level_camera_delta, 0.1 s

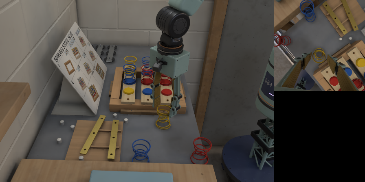R 123 630 857, 0 100 0, -69 0 72, 75. Base. Camera 1575, 1 55 84, 100 -2 0

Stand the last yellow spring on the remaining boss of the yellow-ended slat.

R500500500500500500481 B500500500
